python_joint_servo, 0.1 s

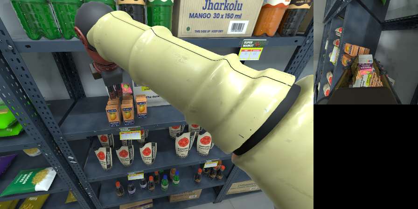R joints -36 -12 13 75 -19 65 -72, 538 266 185, 67 12 -74, 69 29 67, 45. Torso joints 34. Base. Head -10 32. Camera 62 178 397, 83 -15 -53, -17 -98 0
arm.servo_j([-0.624, -0.205, 0.230, 1.314, -0.331, 1.131, -1.252])
arm.gripper.move(0.045)
torso.move(0.034)
base.move(0.000, 0.000, 0.000)
head.move(-0.174, 0.559)

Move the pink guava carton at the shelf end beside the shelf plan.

arm.servo_j([-0.582, -0.218, 0.225, 1.314, -0.308, 1.153, -1.135])
arm.gripper.move(0.036)
head.move(-0.176, 0.561)
